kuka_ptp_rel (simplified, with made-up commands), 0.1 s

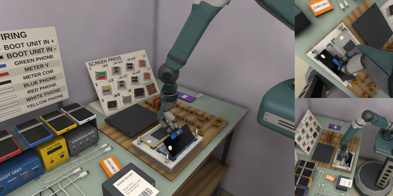R joints -37 46 110 31 26, 367 264 99, -65 -16 -74, 73 11 -67, 0, tips 15 39 124, 24 52 125, 6 52 125. Torso joints 742. Base. Camera -31 735 563, 69 -56 -46, -63 -78 1

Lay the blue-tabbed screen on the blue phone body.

SET_thumb({thumb_x -0.6, thumb_y -5.0, thumb_z 1.5})
SET_index({index_x 0.7, index_y 2.3, index_z 1.1})
SET_middle({middle_x 0.2, middle_y 2.5, middle_z 1.8})
